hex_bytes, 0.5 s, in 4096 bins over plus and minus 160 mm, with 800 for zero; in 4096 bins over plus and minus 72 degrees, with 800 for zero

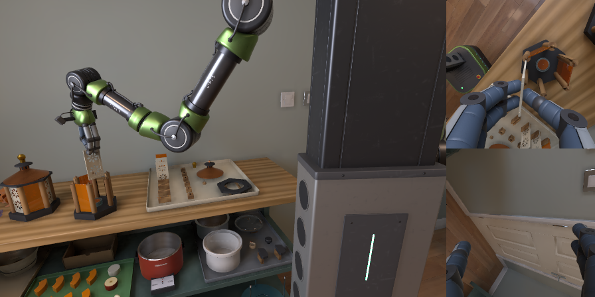R 551 240 1068, 9 54 84, 6 -84 53, 126, tips 0 -75 146, 12 74 147, -12 74 147. L -467 231 811, 8 99 -7, -78 10 62, 0, tips 0 9 145, 12 -6 146, -12 -6 146. Base. Camera 487, -1 29 96, 100 3 0

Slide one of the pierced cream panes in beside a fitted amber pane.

8008008008008008000008008008008008008008008008008008178C6800800800FEC800800800800800800800800800800800800
